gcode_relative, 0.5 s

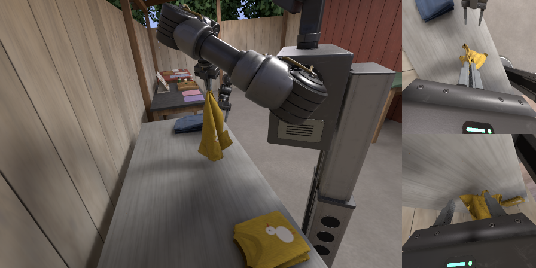R 491 -353 184, 0 61 -79, -100 -1 -1, 68. L 460 -133 455, 12 -37 -92, -99 6 -15, 4. Base. Camera 81 746 680, 41 -79 -45, -91 -41 -9

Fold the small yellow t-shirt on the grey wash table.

T1 G91 G1 X-1.8 Y45.4 Z22.2 A5.8 B-0.6 C-3.1 S68.0
T2 G91 G1 X13.6 Y32.7 Z-0.3 A0.0 B0.0 C-13.0 S5.6
